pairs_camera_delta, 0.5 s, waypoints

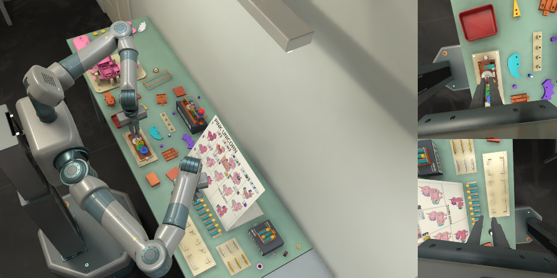R -74 250 1603, -4 58 81, -97 17 -17, 24. L -355 -23 1886, -4 58 81, 88 -37 31, 11. Base. Camera 2421, 4 -58 -81

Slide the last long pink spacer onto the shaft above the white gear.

R: position x=+0 y=+0 z=+0 | L: position x=+0 y=+5 z=+4 grip=-11 | base forward=+0 left=+0 turn_left=+0.0
